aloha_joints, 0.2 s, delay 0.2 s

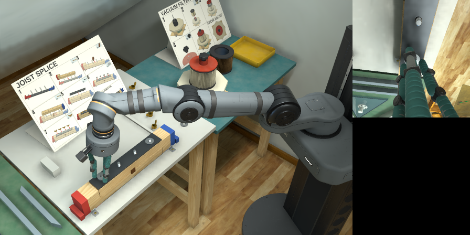R joints 7 6 74 20 -27 92 63, 769 -151 103, 16 -4 -99, -96 24 -16, 29. Torso joints 710. Base. Camera 820 678 1107, -26 -68 -69, -93 37 -1
[0.128, 0.105, 1.287, 0.344, -0.479, 1.611, 1.101, 0.23, 0.710, 0.000, 0.000, 0.000]

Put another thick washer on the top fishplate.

[0.084, 0.162, 1.288, 0.374, -0.460, 1.570, 1.103, 0.15, 0.710, 0.000, 0.000, 0.000]
